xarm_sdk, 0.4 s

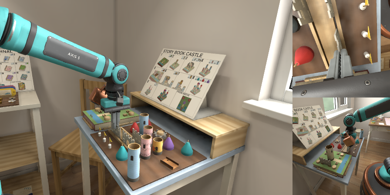R 439 213 57, 1 0 -100, -96 -29 -1, 2. Camera 335 -547 415, 28 91 -29, 96 -28 4
arm.set_servo_cartesian([438.6, 213.0, 57.0, -179.7, 0.0, -73.0])
arm.set_gripper_position(17)

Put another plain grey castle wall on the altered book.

arm.set_servo_cartesian([438.4, 212.8, 66.8, -179.8, 0.0, -73.0])
arm.set_gripper_position(35)
